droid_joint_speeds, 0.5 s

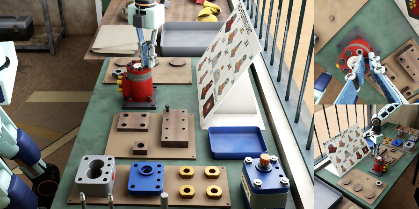R joints 4 31 11 104 -8 46 -37, 512 35 969, 0 -1 -100, 75 -66 0, 12. Torso joints 401. Base. Camera 314 -1095 1527, 16 83 -53, 98 -21 -2

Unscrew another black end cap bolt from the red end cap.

[0.19, 0.01, 0.25, 0.03, -0.19, 0.01, -0.97, 0.95, 0.000, 0.000, 0.000, 0.000]
